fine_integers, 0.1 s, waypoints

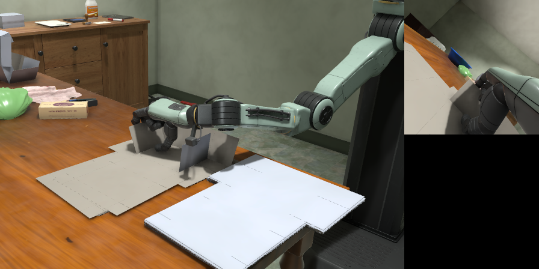R 813 -357 810, 3 -59 -80, 24 -78 58, 41, tips 19 15 142, 20 98 143, 8 53 90, -13 48 80. Camera 1558 488 1281, -70 -61 -38, -67 74 4
81295,-35695,80966,24858,3160,-683,4090,1934,1523,14165,1990,9764,14256,778,5284,8983,-1343,4840,7969

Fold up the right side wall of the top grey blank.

81245,-33298,81128,24140,2960,-560,4142,1948,1476,14159,1996,9746,14254,780,5285,8993,-1420,4837,7975
